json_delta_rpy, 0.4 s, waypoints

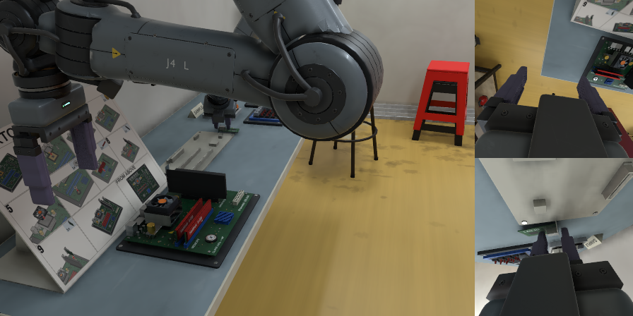R 262 -585 27, 16 -58 -80, 98 17 7, 28. L 212 242 265, 0 0 -100, 0 -100 0, 94. Base. Camera -187 721 550, 27 -86 -42, -96 -27 -5

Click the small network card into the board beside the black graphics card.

{"right": {"position": {"x": -0.1, "y": 0.1, "z": 0.3}, "grip": 0.08}, "left": {"position": {"x": 0.0, "y": -0.1, "z": 0.0}}}
